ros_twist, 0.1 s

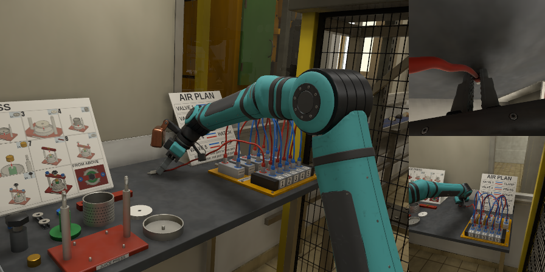R 873 -236 21, 47 35 -81, -59 81 0, 11. Base. Camera 70 540 402, 60 -76 -22, -78 -63 4

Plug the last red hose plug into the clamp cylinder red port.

twist: {linear: {x: -0.008, y: -0.016, z: 0.120}, angular: {x: -0.12, y: 0.18, z: 0.00}}
gripper: {position: 0.000}
cmd_vel: {linear: {x: 0.000, y: 0.000}, angular: {z: 0.00}}
